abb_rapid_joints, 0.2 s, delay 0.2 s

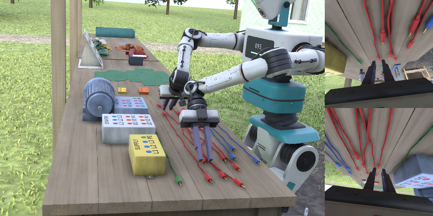R joints 93 3 -120 72 90 -107 -17, 470 -185 877, -8 -71 -70, 99 -11 0, 22. L joints 95 30 -121 83 66 -96 -41, 536 372 876, 9 71 -69, -99 13 0, 23. Torso joints 355. Base. Camera 1062 1375 1369, -33 -90 -29, -94 32 7
T_ROB_R: MoveAbsJ [93.5,2.6,-119.9,72.2,89.9,-106.9,-16.9], vmax, fine, tool0;
T_ROB_R: g_MoveTo 21.5;
T_ROB_L: MoveAbsJ [94.8,29.9,-120.9,83.5,66.3,-96.4,-40.6], vmax, fine, tool0;
T_ROB_L: g_MoveTo 22.6;
Set_torso [355.0];
Set_base [0.0,0.0,0.0];

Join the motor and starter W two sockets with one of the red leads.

T_ROB_R: MoveAbsJ [90.8,7.9,-122.3,74.6,86.2,-103.1,-16.9], vmax, fine, tool0;
T_ROB_L: MoveAbsJ [91.1,32.5,-122.4,78.7,62.9,-91.0,-43.3], vmax, fine, tool0;
Set_base [-0.2,0.0,0.0];
